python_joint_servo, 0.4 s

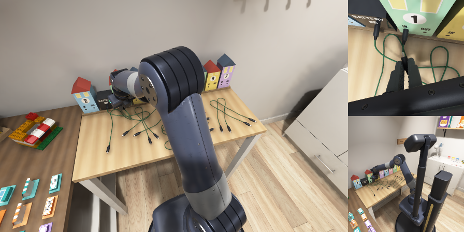R joints -21 37 77 3 42 -6, 601 221 77, 38 19 -91, 43 -90 -1, 10. Torso joints 326. Base. Head -16 48. Camera 17 132 600, 64 -19 -74, -28 -96 0
arm.servo_j([-0.372, 0.639, 1.340, 0.059, 0.728, -0.101])
arm.gripper.move(0.010)
torso.move(0.326)
base.move(0.000, 0.000, 0.000)
head.move(-0.286, 0.833)

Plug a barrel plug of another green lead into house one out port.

arm.servo_j([-0.389, 0.726, 1.245, -0.212, 0.767, 0.496])
arm.gripper.move(0.000)
